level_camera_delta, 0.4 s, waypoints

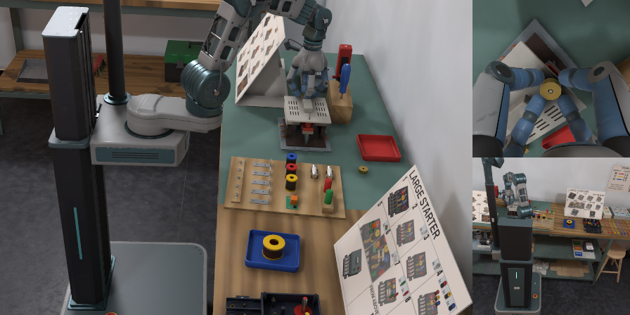R 279 894 1738, -1 100 0, 100 1 4, 32, tips 0 -25 157, 26 0 157, 0 26 157, -23 0 156. Base. Camera 1017, 3 55 83, 100 -6 0

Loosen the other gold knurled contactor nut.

R500501499500500500478t500508498i489500497m500491497r504500499 B500500500
